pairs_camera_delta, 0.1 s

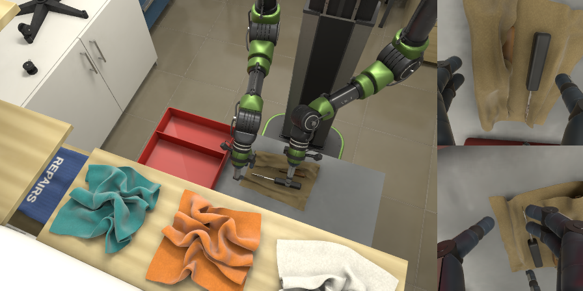R 97 92 1208, 17 51 84, 50 -78 37, 38, tips 0 -28 146, 12 27 147, -12 27 147. L 270 81 1211, 8 48 87, -33 84 -43, 116, tips 0 67 146, 12 -66 147, -12 -66 147. Base. Camera 1183, -8 -48 -88

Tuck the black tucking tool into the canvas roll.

R: position x=+0 y=+0 z=+0 grip=+1 thumb thumb_x=+0 thumb_y=+0 thumb_z=+0 index index_x=+0 index_y=+0 index_z=+0 middle middle_x=+0 middle_y=+0 middle_z=+0 | L: position x=+1 y=+7 z=+13 grip=-1 thumb thumb_x=+0 thumb_y=+0 thumb_z=+0 index index_x=+0 index_y=+0 index_z=-1 middle middle_x=+0 middle_y=+0 middle_z=+0 | base forward=+0 left=+0 turn_left=+0.0
